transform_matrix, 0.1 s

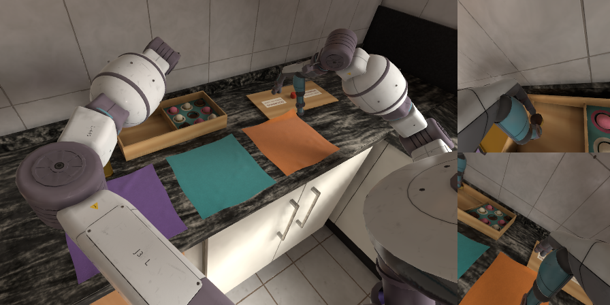R 746 -267 171, 0 0 -100, 100 0 0, 119, tips 21 -14 152, 30 130 154, 6 130 155. L 964 207 113, 0 0 -100, -71 -71 0, 13, tips 21 -34 154, 23 -82 155, 9 -54 88. Base. Camera 166 326 662, 61 -38 -70, -47 -88 7
right matrix: 0.000 1.000 -0.001 0.746 1.000 0.000 -0.002 -0.267 -0.002 -0.001 -1.000 0.171; gripper: 0.119; thumb: 0.021 -0.014 0.152; index: 0.030 0.130 0.154; middle: 0.006 0.130 0.155
left matrix: 0.707 -0.707 -0.002 0.964 -0.707 -0.707 0.003 0.207 -0.004 -0.001 -1.000 0.113; gripper: 0.013; thumb: 0.021 -0.034 0.154; index: 0.023 -0.082 0.155; middle: 0.009 -0.054 0.088
base: 0.000 0.000 0.000

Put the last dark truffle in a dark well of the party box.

right matrix: 0.000 1.000 -0.001 0.746 1.000 0.000 -0.001 -0.267 -0.001 -0.001 -1.000 0.171
left matrix: 0.707 -0.707 -0.002 0.965 -0.707 -0.707 0.003 0.156 -0.004 -0.001 -1.000 0.114; gripper: 0.009; thumb: 0.021 -0.037 0.153; index: 0.023 -0.080 0.154
